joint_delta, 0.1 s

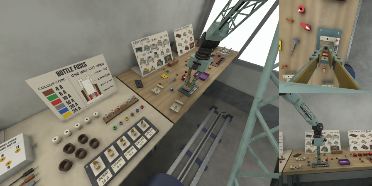R joints -6 34 104 0 42 33, 774 78 52, 0 0 -100, -45 -89 0, 22. Torso joints 22. Base. Camera 55 238 602, 65 24 -72, 35 -94 0

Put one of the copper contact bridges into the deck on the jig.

R500500501500499500515 B500500500
